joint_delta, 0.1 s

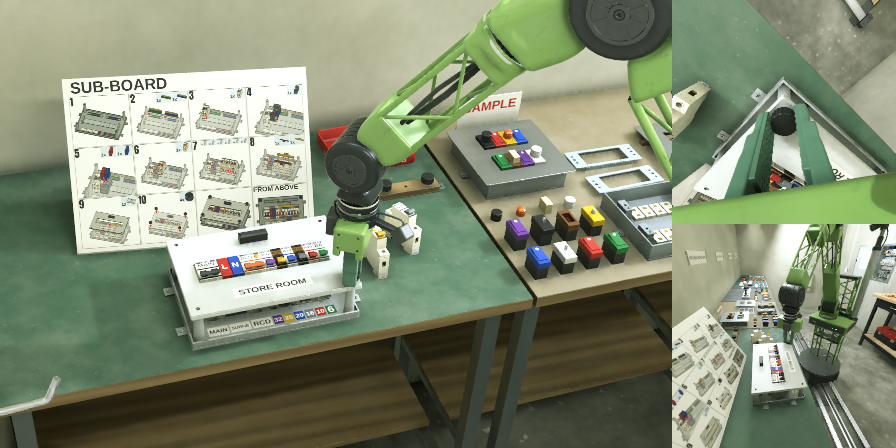R joints -8 33 109 0 38 170, 786 107 77, 0 0 -100, -32 95 0, 23. Torso joints 566. Base. Camera 176 1213 1165, 40 -68 -61, -84 -54 5

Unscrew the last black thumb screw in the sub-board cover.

R500499500500501377487 B500500500
